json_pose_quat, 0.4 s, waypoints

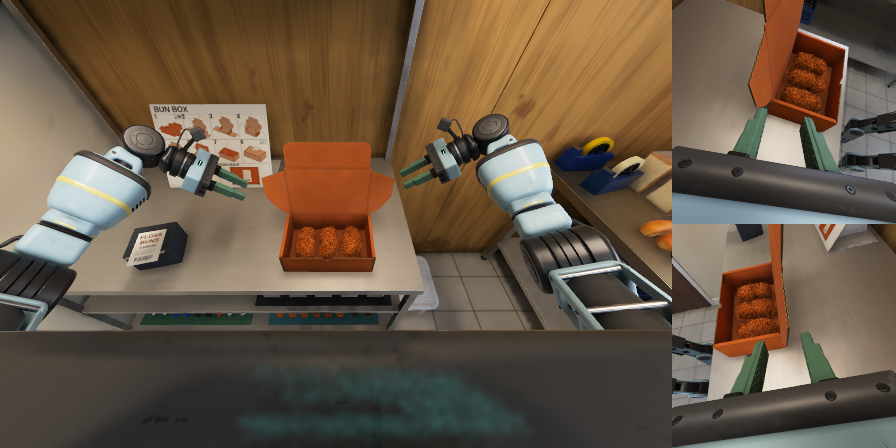R 600 -197 1033, 2 79 -61, 100 1 4, 40. L 555 250 1032, 9 -76 -64, -99 -13 1, 40. Base. Head 0 50. Camera 104 0 1428, 64 0 -77, 0 -100 0
{"right": {"position": [0.600, -0.197, 1.033], "rotation": [0.301, -0.626, -0.643, -0.323], "gripper": 0.040}, "left": {"position": [0.555, 0.250, 1.032], "rotation": [0.284, 0.682, -0.596, 0.314], "gripper": 0.040}, "base": [0.000, 0.000, 0.000], "head": [-0.001, 0.874]}

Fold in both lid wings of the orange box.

{"right": {"position": [0.600, -0.197, 1.034]}, "left": {"position": [0.598, 0.246, 1.032], "rotation": [0.301, 0.629, -0.638, 0.326]}, "head": [0.002, 0.873]}
